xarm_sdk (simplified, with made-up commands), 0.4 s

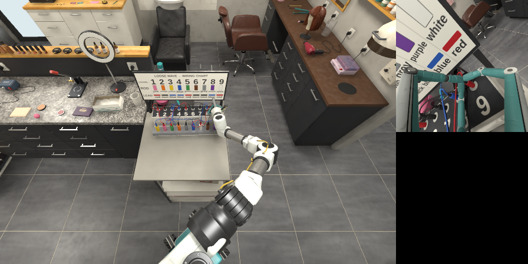R 622 -747 1032, 72 -56 -41, -45 7 -89, 0, tips 0 -1 166, 7 4 166, -6 2 166. Base. Head -42 57. Camera 22 -55 2044, 40 -35 -84, -66 -75 0
arm.set_servo_cartesian([621.9, -746.6, 1031.8, -114.4, -11.6, -122.4])
arm.set_gripper_position(0)
arm.move_thumb(0.0, -1.4, 165.7)
arm.move_index(7.2, 3.9, 165.9)
arm.move_middle(-6.2, 1.6, 165.7)
base.move(0.0, 0.0, 0.0)
head.move(-41.5, 57.5)

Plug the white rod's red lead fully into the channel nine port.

arm.set_servo_cartesian([619.2, -746.6, 1012.6, -114.3, -11.1, -122.7])
arm.set_gripper_position(37)
arm.move_thumb(0.0, 12.3, 157.9)
arm.move_index(-8.5, -4.4, 155.7)
arm.move_middle(7.2, -4.5, 156.8)
base.move(0.1, 0.1, 0.0)
head.move(-41.4, 57.5)
